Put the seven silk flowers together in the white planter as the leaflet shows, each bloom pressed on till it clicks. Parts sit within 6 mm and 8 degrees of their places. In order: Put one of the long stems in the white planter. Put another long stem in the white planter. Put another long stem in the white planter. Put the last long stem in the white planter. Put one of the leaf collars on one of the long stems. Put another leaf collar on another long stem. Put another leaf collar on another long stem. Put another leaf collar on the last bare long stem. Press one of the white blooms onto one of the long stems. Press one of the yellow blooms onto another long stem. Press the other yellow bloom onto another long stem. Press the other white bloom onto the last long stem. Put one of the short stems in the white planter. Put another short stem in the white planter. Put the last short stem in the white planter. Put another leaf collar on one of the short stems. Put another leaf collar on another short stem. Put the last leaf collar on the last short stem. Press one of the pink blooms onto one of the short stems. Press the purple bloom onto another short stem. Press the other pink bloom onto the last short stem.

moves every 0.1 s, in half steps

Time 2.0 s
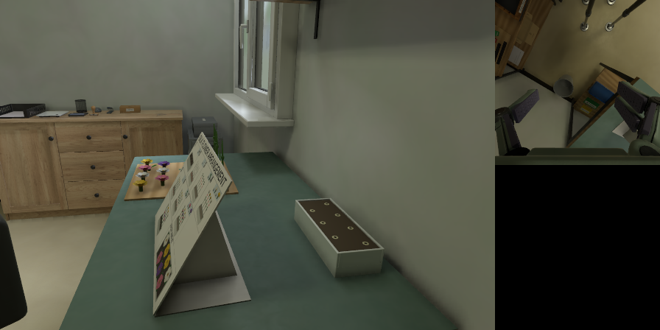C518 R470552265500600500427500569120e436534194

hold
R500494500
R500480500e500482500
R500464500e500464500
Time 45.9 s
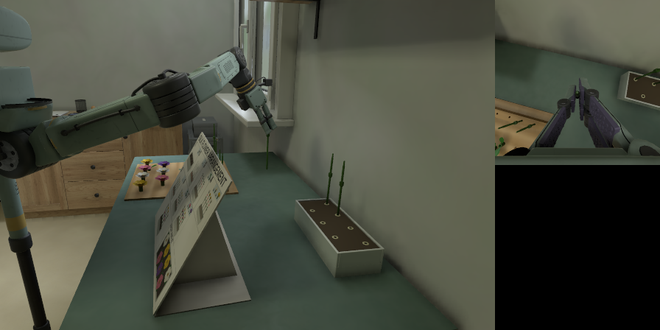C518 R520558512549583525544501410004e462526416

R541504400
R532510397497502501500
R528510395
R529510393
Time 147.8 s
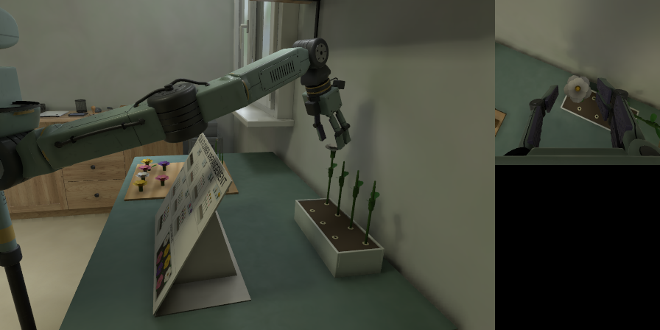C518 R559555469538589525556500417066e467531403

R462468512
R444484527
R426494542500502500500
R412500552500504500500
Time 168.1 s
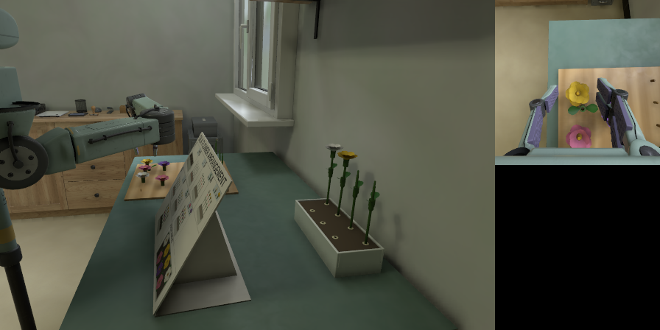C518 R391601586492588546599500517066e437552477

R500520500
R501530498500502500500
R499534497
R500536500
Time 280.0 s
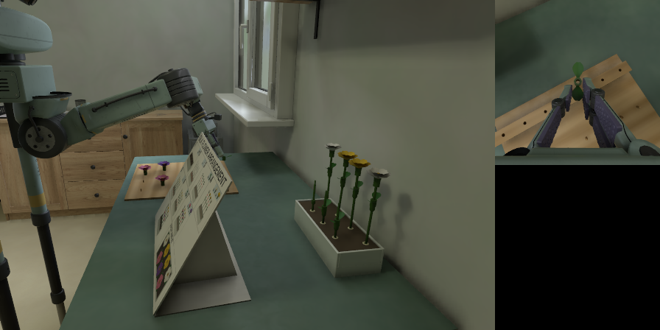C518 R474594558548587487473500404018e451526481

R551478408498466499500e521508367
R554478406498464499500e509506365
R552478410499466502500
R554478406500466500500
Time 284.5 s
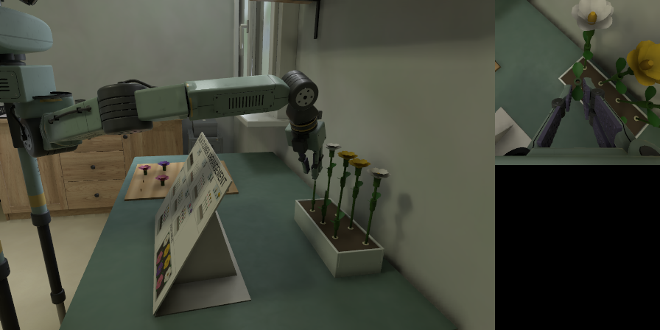C518 R545575454527587542583501444018e440531410

R505514498
R502516501
R500518500
R500520500
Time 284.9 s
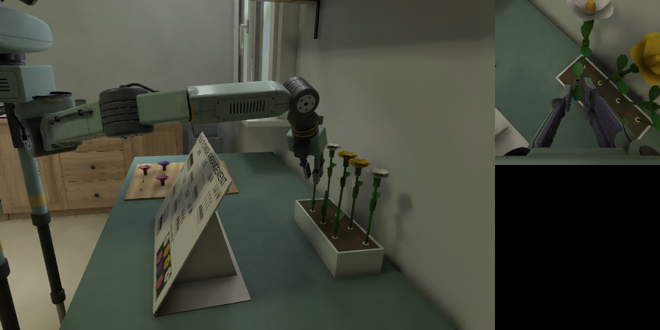C518 R545578454528587542583501444018e440533410

R500524500
R500532500
R498536499
R498538499
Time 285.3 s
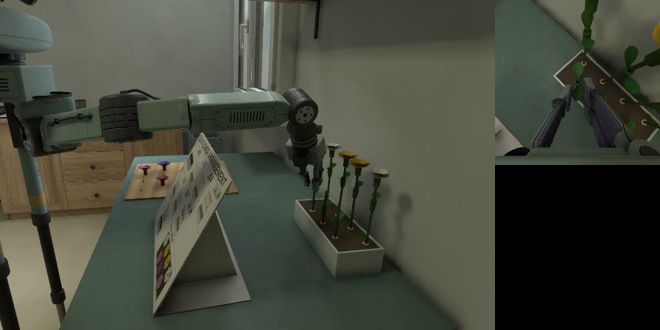C518 R545584454528587542583500444018e440536409

R500536500
R501532498
R500526500
R500512500
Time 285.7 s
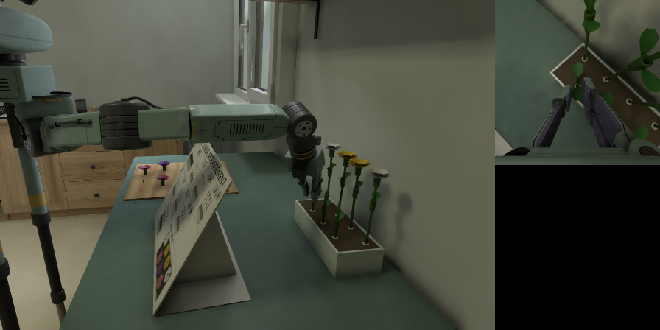C518 R545592454528586542583500444018e440539407

R500504500
hold
hold
R500500500500500500513
hold
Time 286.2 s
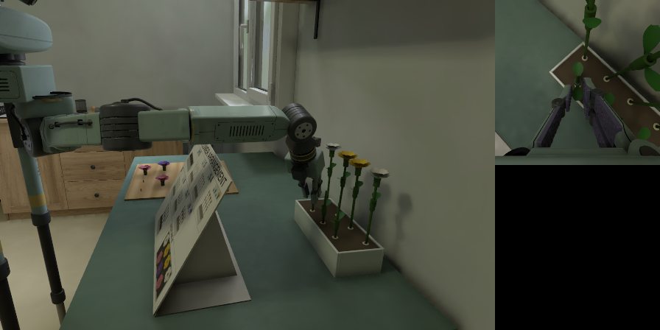C518 R545592454528586542583500444019e440539407

hold
hold
hold
hold
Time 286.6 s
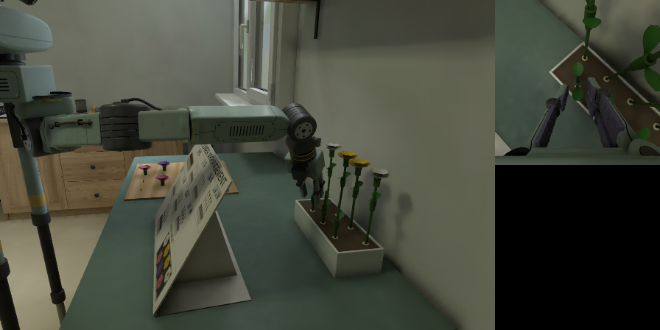C518 R545592454528586542583500444031e440539407

R497494497
R493486491
R489476483
R484466478
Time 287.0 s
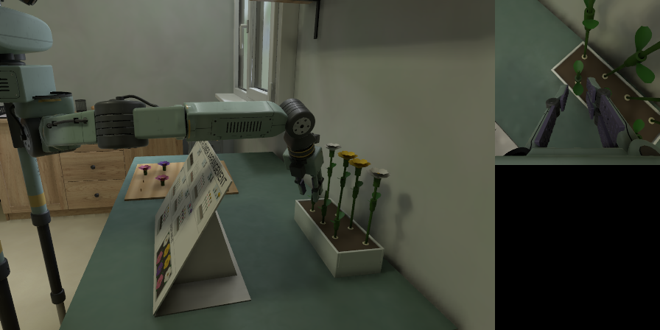C518 R543589451528586542583500444031e439538406

R481454483
R481444500
R478440526500498500535
R474440550500494500500
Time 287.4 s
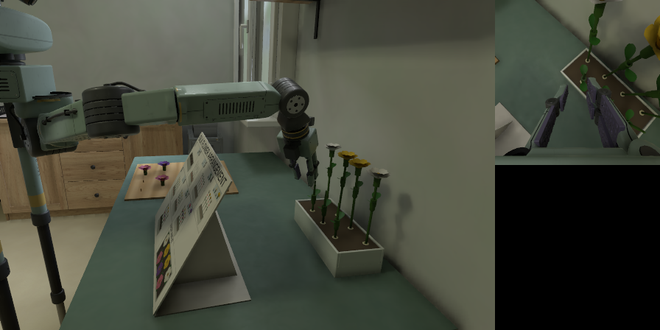C518 R540578452528586542583500444032e435532404

R465450570500492500500
R456472584499490502500e489464507
R450490590499488502500
R444498595499484502500
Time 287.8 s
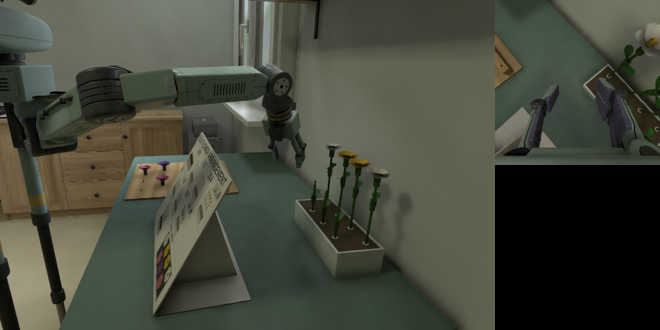C518 R529571472524587543588500452066e433524405

R444500593500484500500e506508502
R443500597500482500500e511512506
R443502597500480500500
R443500597500478500500
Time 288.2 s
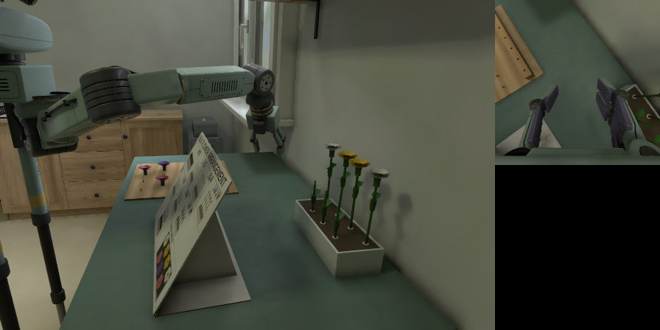C518 R516571492518587546593499464066e434524407

R442500599499478502500
R443500597499478502500
R439500595499476502500e528518529
R439500589500476500500e530522529
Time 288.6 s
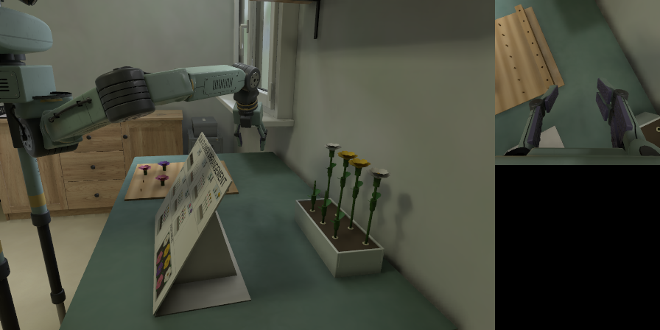C518 R503571513509588547598500481066e439525413

R431506576500478500500e518510521
R420514553500480500500
R410526534499480502500
R402536525499480502500
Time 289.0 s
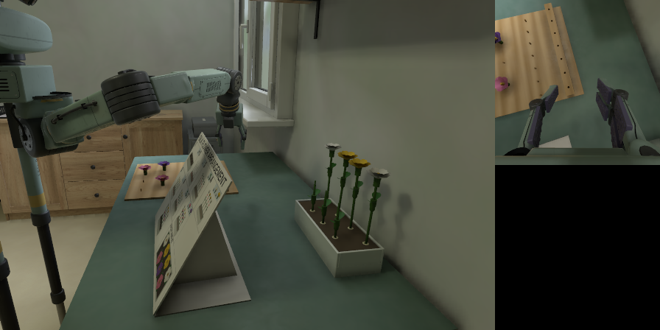C518 R485575524502588547600500496066e441526415

R400542520500480500500
R399542518500482500500
R399542518499484502500
R398544520499484502500
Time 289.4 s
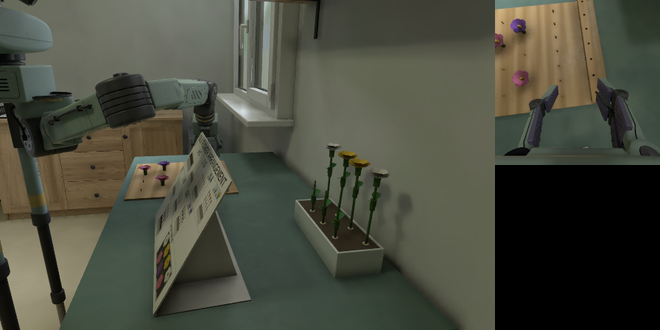C518 R463584528496588547600499509066e439527412

R396544519499486502500
R399542518499490502500
R399542518499492502500
R400542518e515514512
